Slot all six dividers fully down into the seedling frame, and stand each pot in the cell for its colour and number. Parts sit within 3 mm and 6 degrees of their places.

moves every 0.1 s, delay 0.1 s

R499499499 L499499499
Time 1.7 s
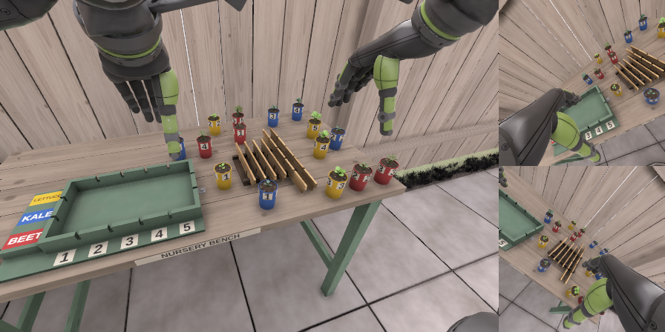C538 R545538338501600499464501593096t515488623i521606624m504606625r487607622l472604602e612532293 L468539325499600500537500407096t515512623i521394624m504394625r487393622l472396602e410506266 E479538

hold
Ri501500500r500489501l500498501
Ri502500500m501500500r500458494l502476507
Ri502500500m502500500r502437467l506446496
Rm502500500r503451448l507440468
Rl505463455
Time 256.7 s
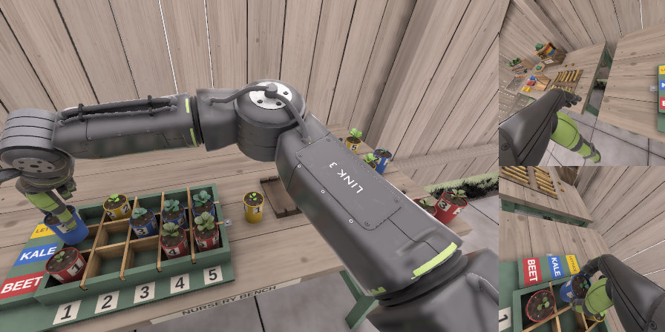C538 R409584321500600500414500551044t515517625i521578626m504576627r490540566l478539560e506532320 L360560255500600500586500450096t515512623i521394624m504394625r487393622l472396602e375552178 E475538

hold
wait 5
R502505500e499508502
R503513500e499518505
R503520500e498523505
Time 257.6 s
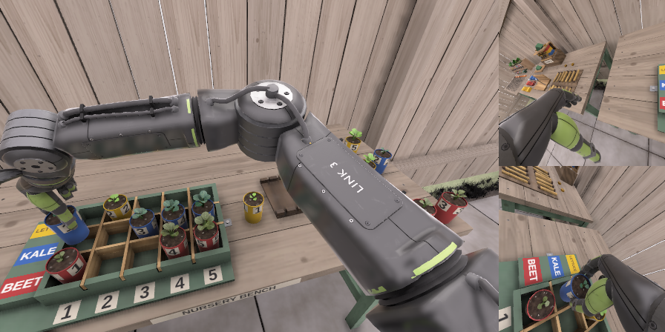C538 R409585321500600500414500550044t515517625i521578626m504576627r490540566l478539560e506533321 L360560255500600500586500450096t515512623i521394624m504394625r487393622l472396602e375552178 E475538

R502522499e498525504
R501518499
R501512500
R501507500
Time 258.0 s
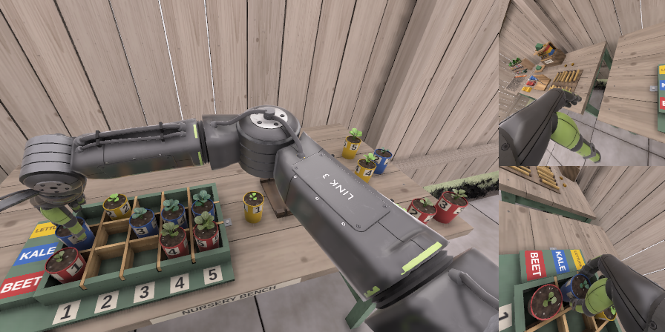C538 R409594321500600500414500550044t515517625i521578626m504576627r490540566l478539560e506542323 L360560255500600500586500450096t515512623i521394624m504394625r487393622l472396602e375552178 E475538

R502505499
R502503499
hold
R501499500
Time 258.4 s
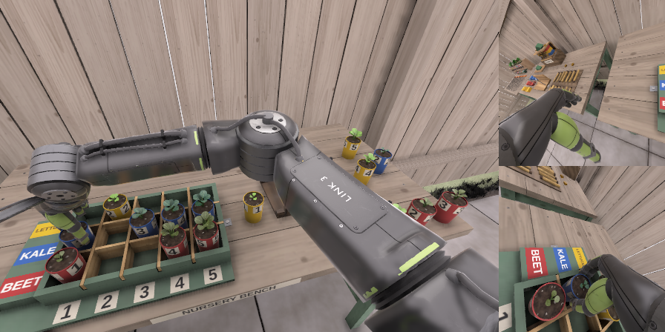C538 R409597321500600500414500551044t515517625i521578626m504576627r490540566l478539560e506544323 L360560255500600500586500450096t515512623i521394624m504394625r487393622l472396602e375552178 E475538

hold
Rt500502500i500498500m500498500
Rt500501500i500499500m500499500
Rt500499500i500501500m500501500
Rt500497500i500504500m500504500
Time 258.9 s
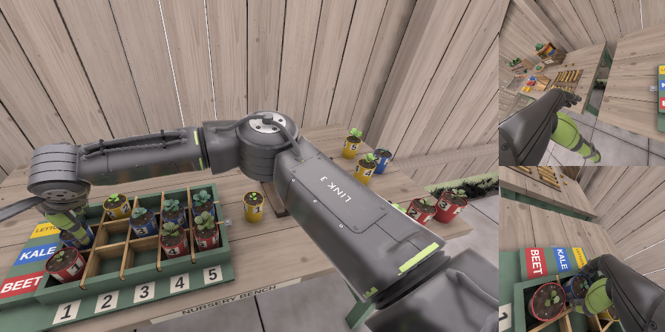C538 R409596321500600500414500551045t515517625i521578626m504576627r490540566l478539560e506544323 L360560255500600500586500450096t515512623i521394624m504394625r487393622l472396602e375552178 E475538

Rt500495500i500506500m500506500
Rt500492499i501508500m501509499
Rt500494500i502503500m502506499
Rt500497500m502503499
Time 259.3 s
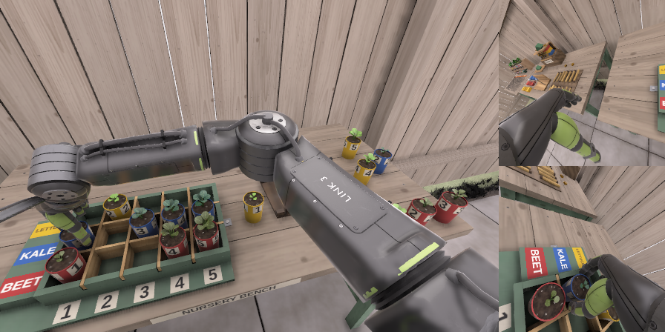C538 R409597321500600500414500551060t515510625i521585626m504584626r490540566l478539560e506544323 L360560255500600500586500450096t515512623i521394624m504394625r487393622l472396602e375552178 E475538

hold
Rt500501499
hold
Ri501500500
hold
R502498500t500496500i501503499m500503499
R502490500
R502480500i500503500
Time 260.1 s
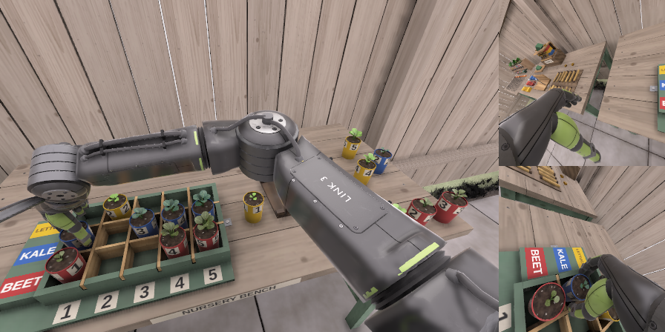C538 R409597321500600500414500550062t515508624i524585626m506586625r490540566l478539560e506544323 L360560255500600500586500450096t515512623i521394624m504394625r487393622l472396602e375552178 E475538

R504468500
R509461502500501500500
R524466508500502500500
R539477514500503500500e534485514
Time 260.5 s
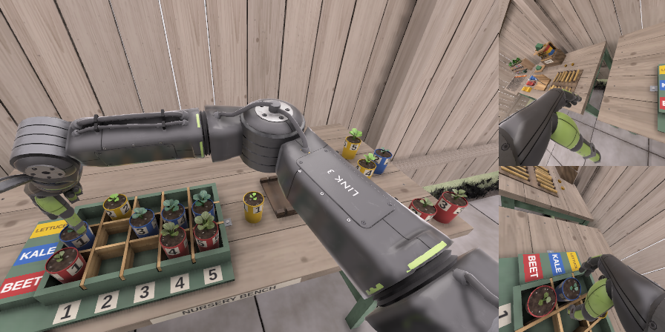C538 R410587321500600500414500551068t515505624i524588626m506588625r490540566l478539560e508538323 L360560255500600500586500450096t515512623i521394624m504394625r487393622l472396602e375552178 E475538

R548488518500504500500e541490516
R551496519500504500500e545495515
R551500518499504500500
R550499518500504500500
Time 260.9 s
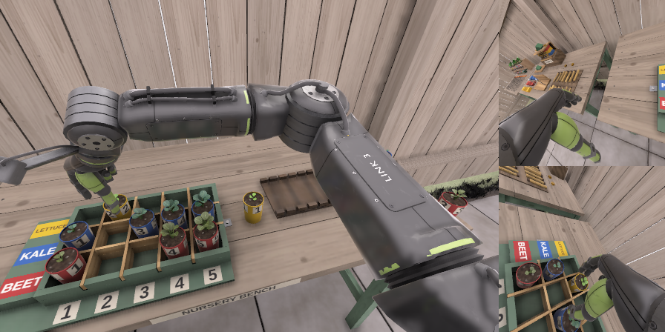C538 R429579329500600500417499556068t515505624i524588626m506588625r490540566l478539560e526534330 L360560255500600500586500450096t515512623i521394624m504394625r487393622l472396602e375552178 E475538

R550499518500504499500
R551499519500504499500
R551499519500505499500e547500500
R551499519500505500500
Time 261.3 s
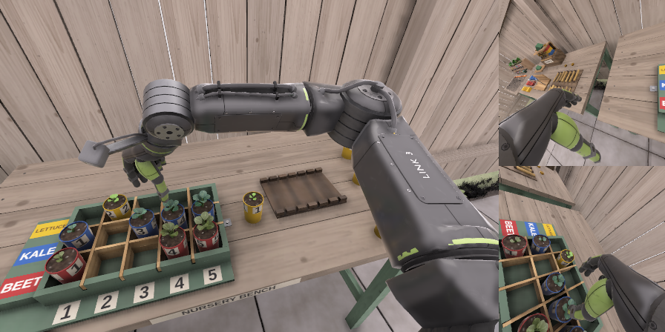C538 R451579337500600500421500561068t515505624i524588626m506588625r490540566l478539560e547536333 L360560255500600500586500450096t515512623i521394624m504394625r487393622l472396602e375552178 E475538

R551498518499504500500
R551499518499504499500
R550499519500505499500
R550500519500505500500e545505485
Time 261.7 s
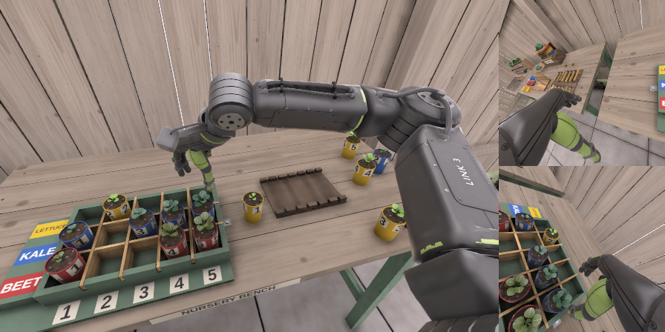C538 R473579345500600500425500566068t515505624i524588626m506588625r490540566l478539560e568538331 L360560255500600500586500450096t515512623i521394624m504394625r487393622l472396602e374552178 E475538

R551500519500504500500
R551499519500504500500
R551499519500504500500
R550499519500504500500
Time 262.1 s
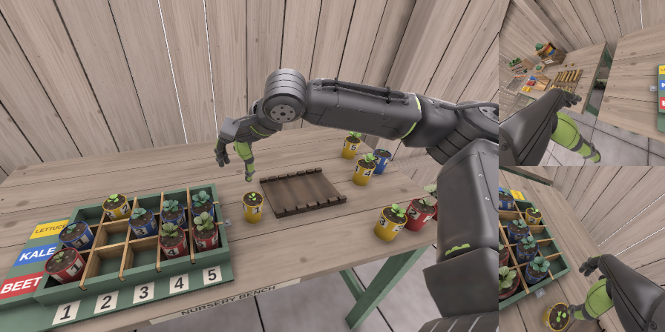C538 R492579352500600500429500570068t515505624i524588626m506588625r490540566l478539560e587542323 L360560255500600500586500450096t515512623i521394624m504394625r487393622l472396602e374552178 E475538

R550499520500505500500
R550499519500505500500 L501499500
R550499519500505499500
R550499519500504499500
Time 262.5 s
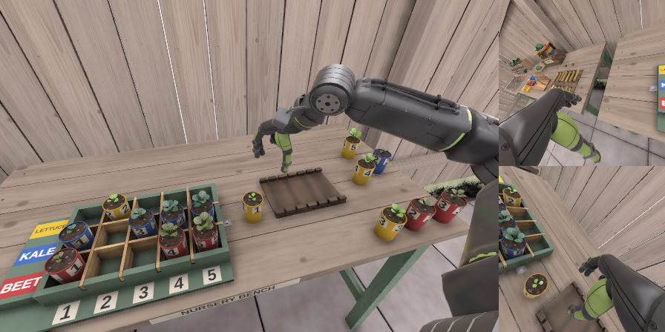C538 R516579361499600500435500576068t515505624i524588626m506588625r490540566l478539560e601546313 L360560255500600500586500450096t515512623i521394624m504394625r487393622l472396602e374552178 E475538

R550499520500504500500
R550500520500505500500
R550500519500505500500
R550499519500504500500
